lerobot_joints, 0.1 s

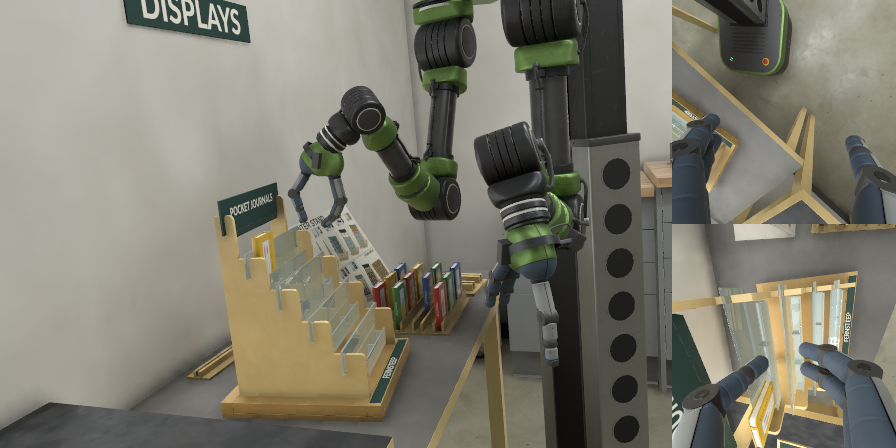R joints -43 14 122 -49 -102 -135, 483 5 327, 22 -5 -97, -87 45 -22, 32, tips 0 -25 145, 12 24 146, -12 24 147. L joints 49 -6 129 -16 -103 -145, 281 463 206, 0 -26 -97, 0 97 -26, 126, tips 0 75 145, 12 -74 147, -12 -74 147. Torso joints 662. Base. Camera 666 1210 504, -18 -97 -16, -97 20 -11
{"right_j1.pos": -42.6, "right_j2.pos": 14.1, "right_j3.pos": 121.8, "right_j4.pos": -48.6, "right_j5.pos": -102.3, "right_j6.pos": -134.8, "right_grip.pos": 25, "right_thumb_x.pos": 0.0, "right_thumb_y.pos": -25.0, "right_thumb_z.pos": 145.5, "right_index_x.pos": 11.5, "right_index_y.pos": 23.9, "right_index_z.pos": 146.4, "right_middle_x.pos": -11.5, "right_middle_y.pos": 24.3, "right_middle_z.pos": 146.9, "left_j1.pos": 49.2, "left_j2.pos": -6.2, "left_j3.pos": 129.1, "left_j4.pos": -16.4, "left_j5.pos": -102.9, "left_j6.pos": -145.4, "left_grip.pos": 100, "left_thumb_x.pos": 0.0, "left_thumb_y.pos": 75.2, "left_thumb_z.pos": 145.4, "left_index_x.pos": 11.5, "left_index_y.pos": -74.1, "left_index_z.pos": 146.5, "left_middle_x.pos": -11.5, "left_middle_y.pos": -74.1, "left_middle_z.pos": 146.5, "t1.pos": 661.9, "forward.pos": 0.0, "left.pos": 0.0, "turn_left.pos": 0.0}

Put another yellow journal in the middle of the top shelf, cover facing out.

{"right_j1.pos": -40.4, "right_j2.pos": 3.3, "right_j3.pos": 130.1, "right_j4.pos": -45.1, "right_j5.pos": -101.9, "right_j6.pos": -132.4, "right_grip.pos": 26, "right_thumb_x.pos": 0.0, "right_thumb_y.pos": -25.4, "right_thumb_z.pos": 145.3, "right_index_x.pos": 11.5, "right_index_y.pos": 24.3, "right_index_z.pos": 146.3, "right_middle_x.pos": -11.5, "right_middle_y.pos": 24.2, "right_middle_z.pos": 147.0, "left_j1.pos": 49.2, "left_j2.pos": -6.2, "left_j3.pos": 129.0, "left_j4.pos": -16.4, "left_j5.pos": -102.9, "left_j6.pos": -145.3, "left_grip.pos": 100, "left_thumb_x.pos": 0.0, "left_thumb_y.pos": 75.2, "left_thumb_z.pos": 145.4, "left_index_x.pos": 11.5, "left_index_y.pos": -74.1, "left_index_z.pos": 146.5, "left_middle_x.pos": -11.5, "left_middle_y.pos": -74.1, "left_middle_z.pos": 146.5, "t1.pos": 661.9, "forward.pos": 0.0, "left.pos": 0.0, "turn_left.pos": 0.0}
